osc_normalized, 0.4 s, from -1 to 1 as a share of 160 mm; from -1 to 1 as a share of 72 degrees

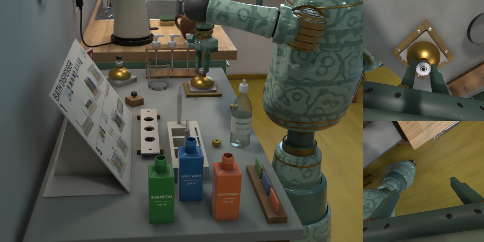R 215 -410 262, 1 0 -100, 0 -100 0, 110. L 387 -46 91, 0 0 -100, 82 -57 0, 29. Base. Camera 106 1564 651, 20 -88 -43, -97 -22 1

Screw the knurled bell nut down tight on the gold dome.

[0.000, 0.000, 0.000, 0.000, 0.000, 0.000, -1.00, 0.003, 0.004, -0.001, -0.002, 0.003, -0.663, 1.00, 0.000, 0.000, 0.000]
